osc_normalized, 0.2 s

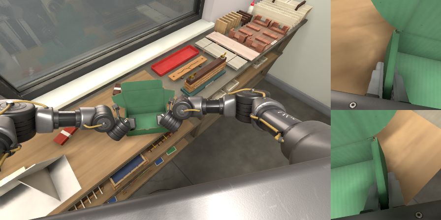R 541 -99 32, 60 -4 -80, -6 -100 0, 9. L 555 110 36, 63 -3 -77, -6 -100 -1, 10. Base. Head -11 56. Camera 115 -13 737, 55 -10 -83, -18 -98 0

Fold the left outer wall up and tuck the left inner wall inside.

[0.000, 0.000, 0.000, 0.000, 0.000, 0.000, 1.00, 0.000, -0.001, -0.019, -0.004, 0.011, -0.003, 0.86, 0.000, 0.000, 0.000, 0.000, 0.000]
